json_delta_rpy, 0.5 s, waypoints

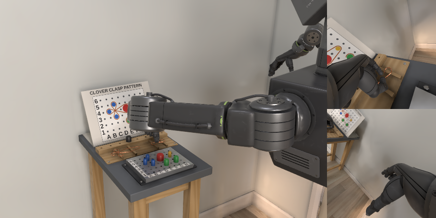R 388 -416 1033, 0 0 -100, 100 0 0, 81, tips 13 -10 103, 18 89 104, 3 90 105, -11 90 102, -24 88 86. L 632 33 800, -9 -15 -99, -73 68 -3, 0, tips 15 -31 90, 15 -49 92, 5 -36 62, -8 -34 55, -17 -33 50. Base. Camera -249 802 1378, 69 -63 -35, -67 -74 1

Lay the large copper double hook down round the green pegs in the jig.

{"right": {"position": {"x": 0.1, "y": -0.1, "z": 0.0}, "rotation": {"roll": -0.1, "pitch": -0.1, "yaw": 0.0}}, "left": {"position": {"x": 0.8, "y": -3.1, "z": -11.7}, "rotation": {"roll": -0.5, "pitch": 0.3, "yaw": 3.5}, "thumb": {"thumb_x": 0.1, "thumb_y": -0.7, "thumb_z": 0.2}, "index": {"index_x": 0.0, "index_y": 0.2, "index_z": 0.0}, "middle": {"middle_x": -0.1, "middle_y": -0.4, "middle_z": -0.5}, "ring": {"ring_x": -0.1, "ring_y": -0.2, "ring_z": -0.7}, "little": {"little_x": -0.3, "little_y": 0.2, "little_z": 0.5}}, "base": {"forward": 0.0, "left": 0.1, "turn_left": 0.0}}
